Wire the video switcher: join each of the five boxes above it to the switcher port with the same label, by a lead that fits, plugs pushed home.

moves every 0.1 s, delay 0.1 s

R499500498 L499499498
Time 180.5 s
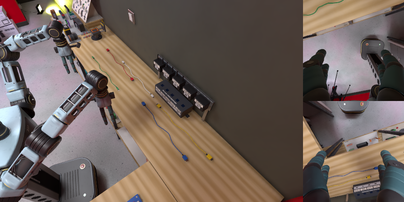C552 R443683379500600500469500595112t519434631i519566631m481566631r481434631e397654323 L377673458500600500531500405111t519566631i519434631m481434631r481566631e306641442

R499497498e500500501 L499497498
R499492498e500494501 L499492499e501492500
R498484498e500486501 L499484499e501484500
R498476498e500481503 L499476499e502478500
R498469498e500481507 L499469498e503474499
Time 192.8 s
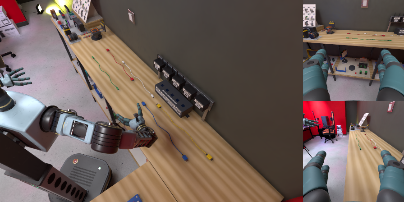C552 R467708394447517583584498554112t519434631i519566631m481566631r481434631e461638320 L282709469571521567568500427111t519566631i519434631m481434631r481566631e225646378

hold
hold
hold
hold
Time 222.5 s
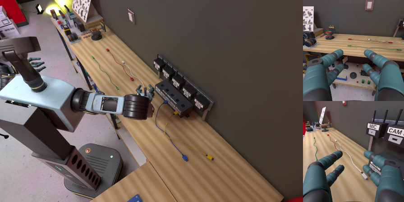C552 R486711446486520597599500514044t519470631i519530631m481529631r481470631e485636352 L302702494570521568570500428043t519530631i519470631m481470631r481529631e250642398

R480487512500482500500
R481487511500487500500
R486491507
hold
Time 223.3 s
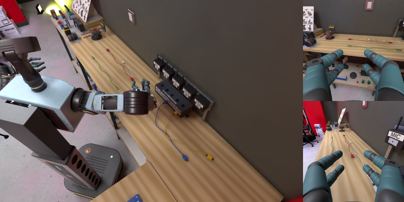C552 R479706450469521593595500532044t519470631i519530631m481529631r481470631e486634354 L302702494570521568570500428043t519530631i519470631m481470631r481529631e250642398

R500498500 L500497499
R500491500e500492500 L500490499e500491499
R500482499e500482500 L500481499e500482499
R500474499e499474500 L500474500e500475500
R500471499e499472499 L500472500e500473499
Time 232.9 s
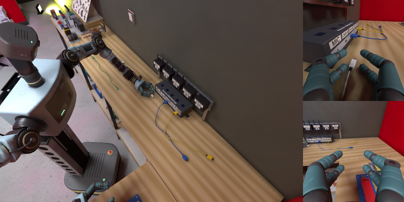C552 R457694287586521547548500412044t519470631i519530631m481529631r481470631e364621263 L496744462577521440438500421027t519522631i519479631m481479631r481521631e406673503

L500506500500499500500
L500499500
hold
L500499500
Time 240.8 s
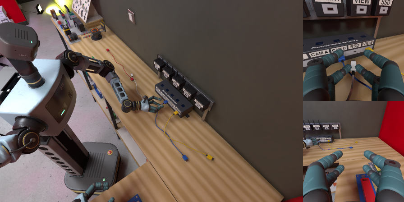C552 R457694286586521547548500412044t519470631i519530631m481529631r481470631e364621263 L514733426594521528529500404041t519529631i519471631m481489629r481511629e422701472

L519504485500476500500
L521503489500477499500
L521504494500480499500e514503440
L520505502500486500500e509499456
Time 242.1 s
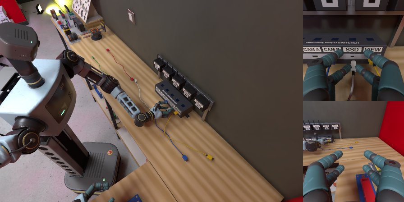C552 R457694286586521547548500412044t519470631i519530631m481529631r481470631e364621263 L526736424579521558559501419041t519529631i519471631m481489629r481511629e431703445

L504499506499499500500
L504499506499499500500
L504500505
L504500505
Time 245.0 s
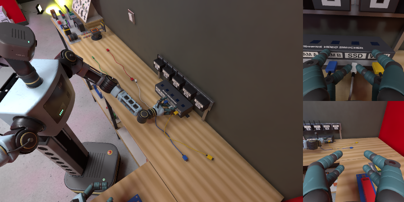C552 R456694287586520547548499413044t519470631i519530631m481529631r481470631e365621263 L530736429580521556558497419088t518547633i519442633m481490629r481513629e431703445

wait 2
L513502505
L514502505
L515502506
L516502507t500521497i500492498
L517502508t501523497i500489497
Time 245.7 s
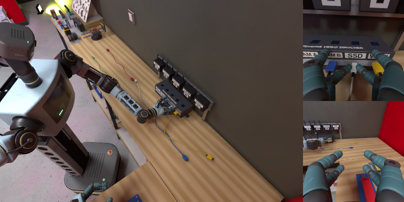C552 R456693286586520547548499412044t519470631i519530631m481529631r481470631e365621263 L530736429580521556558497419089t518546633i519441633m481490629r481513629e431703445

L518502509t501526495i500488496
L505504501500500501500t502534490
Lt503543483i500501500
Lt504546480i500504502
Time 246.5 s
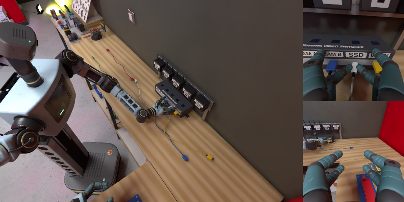C552 R456694287586520547548499412044t519470631i519530631m481529631r481470631e365621263 L529737429581521555557496418098t520548635i519434631m481491629r481514629e430704446

L508501500
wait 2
L509501499
L509500498
L510500498
L510499497
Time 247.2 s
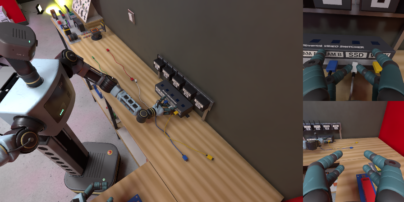C552 R456693287586520547548499412044t519470631i519530631m481529631r481470631e365621263 L529737429581521555557496418098t519548635i519434632m481491629r481514629e430704446

hold
hold
L511499498
L512499499
L514499500
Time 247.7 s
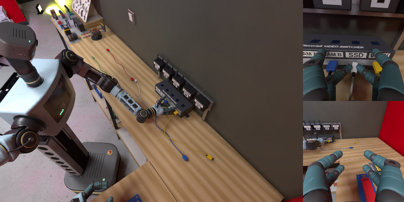C552 R456693287586520547548499412044t519470631i519530631m481529631r481470631e365621263 L529737429581521555557496418097t519548635i519434632m481491629r481514629e430704446

L516500501
L517500502
L519500504
L520500505
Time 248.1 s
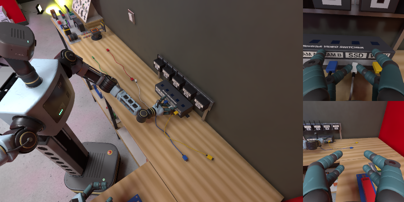C552 R455693287586520547548499412044t519470631i519530631m481529631r481470631e365621263 L530736429581521554556496417097t519547635i519434631m481491629r481514629e430704446

L522500506t500523494i500502500
Lt499537486i500504500
L506505501500500501500t500545479i500505500
Li500508501
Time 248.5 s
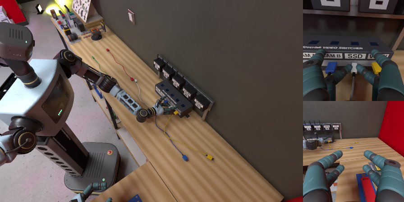C552 R455693286586520547548499412044t519470631i519530631m481529631r481470631e365622263 L530736429582521553555495417096t517547636i519434630m481491629r481514629e430704446

Lt503546478i500508502
Li500508504
hold
Lt499524494i500497501m500527481r500467480
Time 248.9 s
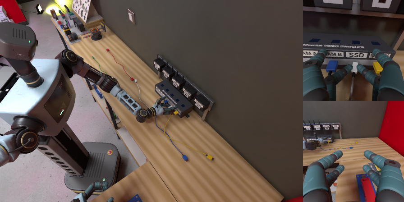C552 R456694287586520547548499412044t519470631i519530631m481529631r481470631e365621263 L529737430581521554556494418095t519549635i519437631m481492629r481514629e429704447

Lt498534487i500496500m500494497r500502498
Lt498541482i500494499m500490498r500513499
Lt497546477i500495498m500490497r500512498
Lt497545476i500498498m500486499r500513498
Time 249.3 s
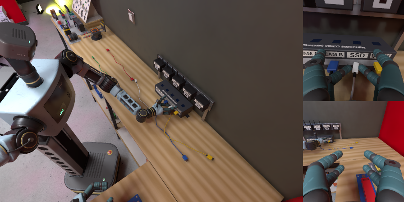C552 R456693287586520547548499413044t519470631i519530631m481529631r481470631e365621263 L529737431581521555557494418106t518554635i519432631m481485626r481524628e429704447

Lt498543476i500496497m500492502r500504500
Lt498542475i500495496m500486505r500496501
L510503494t501513495i500506502m500494505r500491502
Lt502520491i500507503m500492505
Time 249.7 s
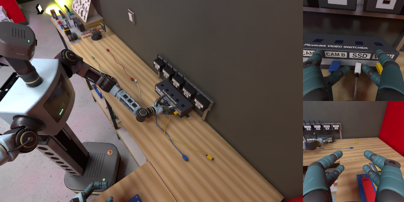C552 R456693287586520547548499412044t519470631i519530631m481529631r481470631e365621263 L529737431581521555557494418109t518555635i519429629m481484626r481524628e429704447

Lt502529486i500506503m500491505
Lt501539481m500491504
Lt500542479i500503501
Lt498541480i500504502m500491502
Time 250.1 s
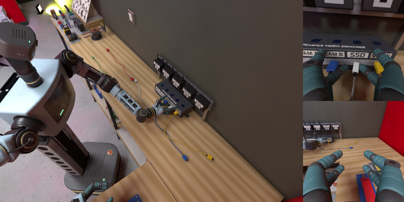C552 R456693287586520547548499412044t519470631i519530631m481529631r481470631e365621263 L529737430581521555557495418101t519552634i519435631m481481630r481521629e429704447

Lt497540480i500504501m500490501r500498499
Lm500488500r500497499
L508503494t496539480i500502500m500487498r500495498
L505503491i500501500m500486499r500494498
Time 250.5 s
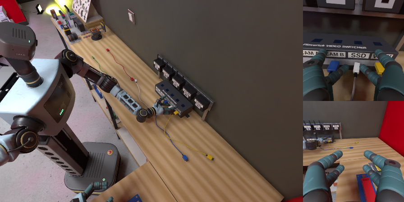C552 R456693287586520547548499412044t519470631i519530631m481529631r481470631e365621263 L529737431580521555558494419101t518553634i519436632m481482628r481521629e429704447

L504503489502502502500
L502503486502501502500t501517496i500499500m500499503r500499500
L501503484t501524493i500498500m500502504
L499502483502501502500t501527491m500507504r500499501
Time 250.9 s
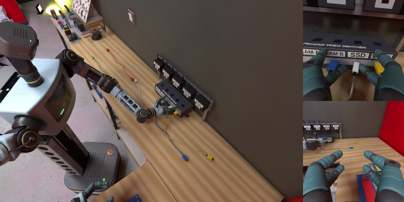C552 R457694287586521547548499412044t519470631i519530631m481529631r481470631e365621263 L529737429580521557559494420098t520550635i519436632m481478629r481520629e429704444

L499502485502501502500t499538484m500503501
Lt498539479m500500499
Lt499500500m500498498
Lt500483509i500501500m500500496
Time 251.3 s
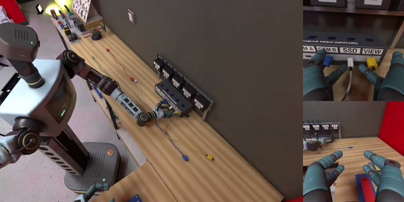C552 R458694286586521547548500412044t519470631i519530631m481529631r481470631e364621263 L529738424580521557559496419111t519586620i519434631m481479630r481519630e430704442

Lt500480511m500501496r500501500
Lt500488506m500501499
Lt500495502i500499500m500501503r500500501
L499499500r500500501
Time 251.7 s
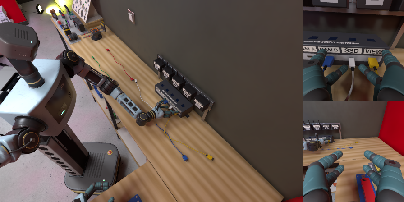C552 R457694286586521547548500412044t519470631i519530631m481529631r481470631e364621263 L529738425580521557559496419111t519567631i519435632m481480628r481520630e430704442

Lm500500503
hold
Lm500500501
L497499501501500501500
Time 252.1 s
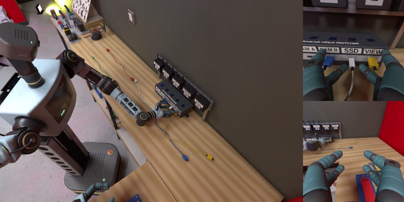C552 R457694286586521547548500412044t519470631i519530631m481529631r481470631e364621263 L529738425580521557559496419111t519566631i519434632m481480631r481520631e429705443

L495499500503500502500
L494498500
L493498500502499501500
L494498501
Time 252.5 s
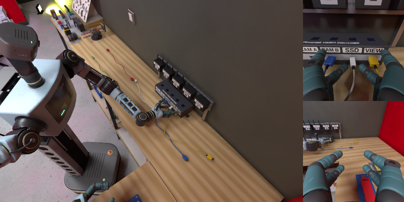C552 R457694286586521547548500412044t519470631i519530631m481529631r481470631e364621263 L527737425579521557559500419111t519566631i519434632m481480631r481520631e429705443

hold
hold
hold
Lt500488500i500502499m500510500r500490500
Lt500478502i500510502
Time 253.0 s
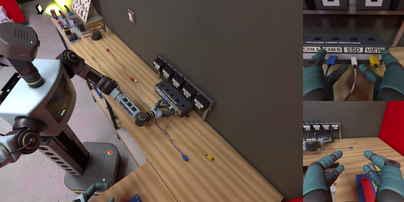C552 R457694286586521547548500412044t519470631i519530631m481529631r481470631e364621263 L526737425579521558559500419111t519563632i519435631m481482631r481518631e429705443

Lt500472501i500517504
Lt500475499i500518503
Li500515501m500502500r500498500
Li500512500
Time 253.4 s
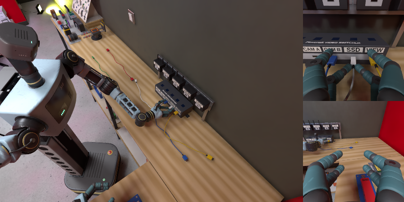C552 R457694286586521547548500412044t519470631i519530631m481529631r481470631e364621263 L526737425579521558559500419063t519532632i519453635m481490631r481511631e429705443

Li500511499
Li500510498m500501500r500498500
Li500509498m500502500
Li500508498r500497501
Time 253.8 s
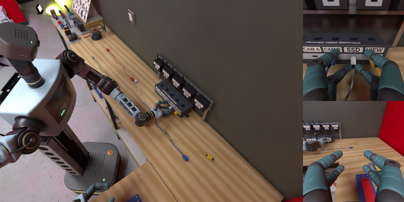C552 R457694286586521547548500412044t519470631i519530631m481529631r481470631e364621263 L526737425579521558559500419050t519530631i519464633m481490631r481510631e429705443

Li500505498m500503499r500497500
hold
Lm500504498r500497498
hold
Lm500504498r500498497
hold
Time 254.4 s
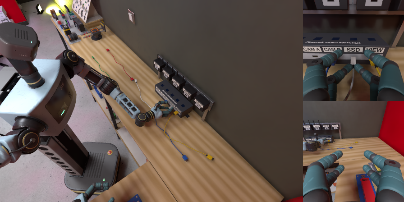C552 R457694286586521547548500412044t519470631i519530631m481529631r481470631e364621263 L526737425579521558559500419043t519530631i519470631m481491631r481510631e429705443

L501500502
L503500503
L504499504
L505499505m500499501r500499501
L507499507m500497502r500498502
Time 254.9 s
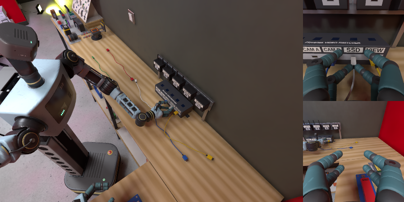C552 R457694286586521547548500412044t519470631i519530631m481529631r481470631e364621263 L527737425579521558559500419043t519530631i519470631m481492630r481510630e429705443

L508500508m500496503r500497503
L510500509500500499500m500496504
L511500510m500496504
L513501512m500498503r500501501
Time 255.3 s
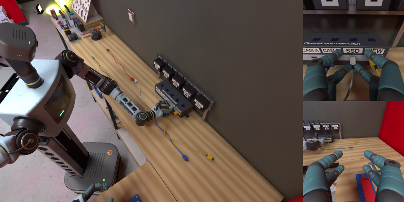C552 R456694286586520547548500412044t519470631i519530631m481529631r481470631e364621263 L527737425579522558559500419043t519530631i519470631m481489632r481507632e429705443

L514502513
L514502513
L514502513
L503503503500500500500
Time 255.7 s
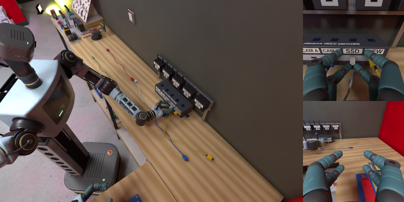C552 R456694286586520547548500412044t519470631i519530631m481529631r481470631e364621263 L527736425579522557559500419043t519530631i519470631m481489632r481508632e429704442

Lm500503498r500503499
L504503503m500504497r500505498
Lm500505495r500506497
Lm500505496
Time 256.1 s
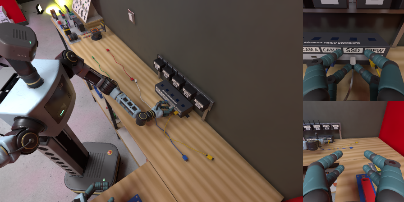C552 R457694287586521547548499413044t519470631i519530631m481529631r481470631e365621263 L527737426578523558559500419043t519530631i519470631m481490630r481510630e429705443

Lm500505498r500503500
L503500501m500505501r500499502
L501500500501501498500m500506502r500497502
L501500500501501497500m500509501r500496501
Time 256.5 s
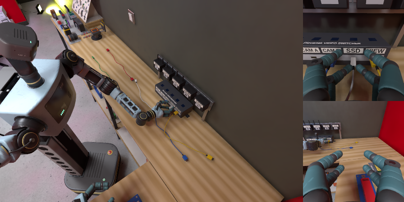C552 R457694286586521547548500412044t519470631i519530631m481529631r481470631e365621263 L528737426578523558559500419043t519530631i519470631m481490630r481513630e429705442

Lm500510501
Lm500509501r500498500
Lm500508499
Lm500506497r500498500
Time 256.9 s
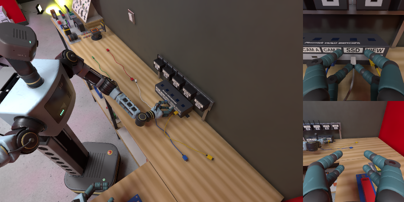C552 R457694286586521547548500412044t519470631i519530631m481529631r481470631e365621263 L527737425579521558559500419043t519530631i519470631m481492633r481510631e429705442

L501501501500500500500m500503496r500497500
L501501501m500497497r500496500
Lm500495497
Lm500497497
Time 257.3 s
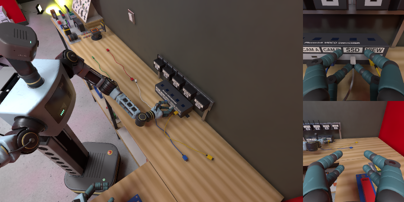C552 R457694286586521547548500412044t519470631i519530631m481529631r481470631e365621263 L527737425579521558559500419043t519530631i519470631m481489631r481508631e429705442

Lm500501497r500499500
Lm500503499
Lm500508501r500501499
Lm500511501r500502499
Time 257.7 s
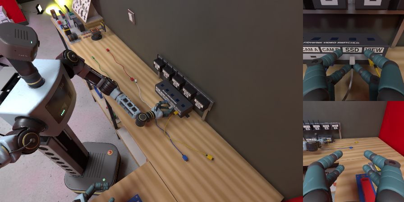C552 R457694286586521547548500412044t519470631i519530631m481529631r481470631e364621263 L527737425579521558559500419043t519530631i519470631m481488629r481507631e429705442

Lm500511501
Lm500511500
Lm500511499r500497499
Lm500510498r500494499
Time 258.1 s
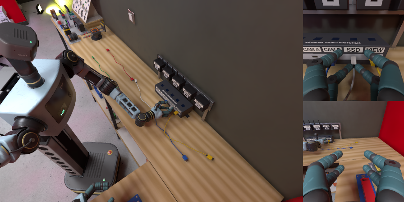C552 R457694286586521547548500412044t519470631i519530631m481529631r481470631e365621263 L526737425579521558559500419043t519530631i519470631m481493633r481511631e428705443

Lm500509496r500491499
hold
hold
Lm500499497r500497498
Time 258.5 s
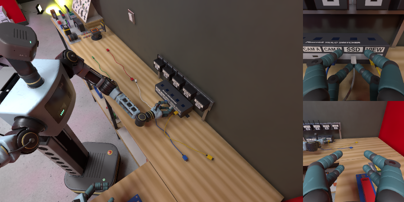C552 R457694286586521547548500412044t519470631i519530631m481529631r481470631e364621263 L526737425579521558559501419043t519530631i519470631m481492633r481510632e428705442

Lm500495498r500496497
Lm500494498r500495495
Lm500498497r500495495
Lm500503497
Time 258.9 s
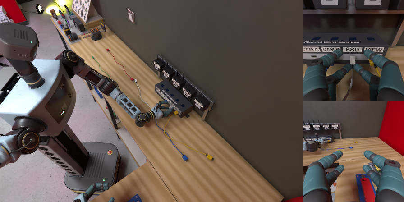C552 R458694286586521547548500412044t519470631i519530631m481529631r481470631e364621263 L527737425579521558559500419043t519530631i519470631m481487631r481507630e429705442

Lm500508498r500499500
hold
L498499501
hold
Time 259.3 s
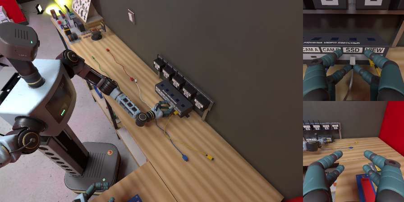C552 R457694286586521547548500412044t519470631i519530631m481529631r481470631e364621263 L527737425579521558559500419043t519530631i519470631m481489630r481508630e428705443

hold
hold
L498499500
hold
L497500500
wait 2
